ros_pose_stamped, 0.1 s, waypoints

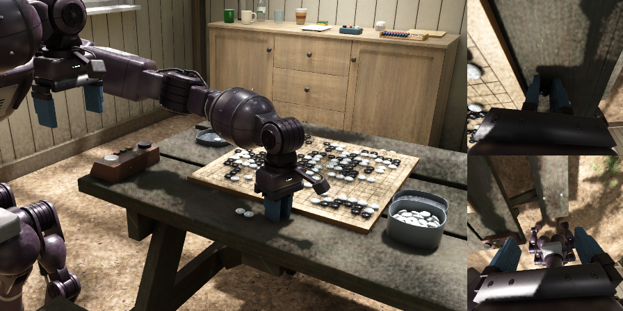R 650 -26 255, 0 0 -100, 0 -100 0, 94. L 941 242 12, -1 -1 -100, -33 -94 2, 20. Camera 1338 -559 512, -50 78 -38, 84 54 1
right_pose: {position: {x: 0.6499, y: -0.0264, z: 0.2552}, orientation: {x: -1.000, y: 0.000, z: 0.000, w: 0.000}}
right_gripper: {position: 0.0940}
left_pose: {position: {x: 0.9409, y: 0.2424, z: 0.0125}, orientation: {x: 0.986, y: -0.168, z: -0.004, w: 0.008}}
left_gripper: {position: 0.0204}

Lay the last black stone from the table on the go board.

right_pose: {position: {x: 0.6500, y: -0.0264, z: 0.2554}, orientation: {x: -1.000, y: 0.000, z: 0.000, w: 0.000}}
left_pose: {position: {x: 0.9410, y: 0.2422, z: 0.0215}, orientation: {x: 0.986, y: -0.169, z: -0.001, w: 0.009}}
left_gripper: {position: 0.0164}
